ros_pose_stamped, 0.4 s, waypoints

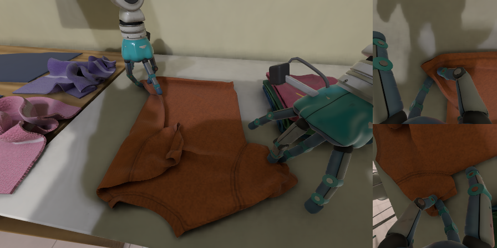R 305 -121 32, -13 36 -92, 33 -87 -38, 0, tips 0 -3 124, 75 0 122, 0 9 125, -76 0 122. L 541 205 15, -1 1 -100, 74 -67 -1, 15, tips 0 15 123, 96 0 108, 0 -14 124, -94 0 111. Base. Head 9 46. Camera 157 12 242, 69 10 -72, 15 -99 0
right_pose: {position: {x: 0.3045, y: -0.1211, z: 0.0318}, orientation: {x: -0.965, y: -0.175, z: 0.032, w: 0.192}}
right_gripper: {position: 0.0000}
right_thumb: {thumb_x: 0.0000, thumb_y: -0.0033, thumb_z: 0.1240}
right_index: {index_x: 0.0752, index_y: 0.0000, index_z: 0.1221}
right_middle: {middle_x: 0.0000, middle_y: 0.0095, middle_z: 0.1248}
right_ring: {ring_x: -0.0755, ring_y: 0.0000, ring_z: 0.1220}
left_pose: {position: {x: 0.5408, y: 0.2054, z: 0.0153}, orientation: {x: -0.915, y: -0.404, z: 0.002, w: 0.006}}
left_gripper: {position: 0.0154}
left_thumb: {thumb_x: 0.0000, thumb_y: 0.0152, thumb_z: 0.1230}
left_index: {index_x: 0.0964, index_y: 0.0000, index_z: 0.1081}
left_middle: {middle_x: 0.0000, middle_y: -0.0135, middle_z: 0.1236}
left_ring: {ring_x: -0.0938, ring_y: 0.0000, ring_z: 0.1107}
base: {forward: 0.0000, left: 0.0000, turn_left: 0.000}
head: {pan: 0.151, tilt: 0.799}

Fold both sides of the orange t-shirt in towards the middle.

right_thumb: {thumb_x: 0.0000, thumb_y: 0.0204, thumb_z: 0.1062}
right_index: {index_x: 0.0756, index_y: 0.0000, index_z: 0.1217}
right_middle: {middle_x: 0.0000, middle_y: -0.0253, middle_z: 0.0961}
right_ring: {ring_x: -0.0754, ring_y: 0.0000, ring_z: 0.1221}
left_pose: {position: {x: 0.5406, y: 0.2049, z: 0.0113}, orientation: {x: -0.915, y: -0.404, z: 0.002, w: 0.006}}
left_gripper: {position: 0.0017}
left_thumb: {thumb_x: 0.0000, thumb_y: 0.0083, thumb_z: 0.1229}
left_index: {index_x: 0.0966, index_y: 0.0000, index_z: 0.1089}
left_middle: {middle_x: 0.0000, middle_y: -0.0056, middle_z: 0.1233}
left_ring: {ring_x: -0.0962, ring_y: 0.0000, ring_z: 0.1084}
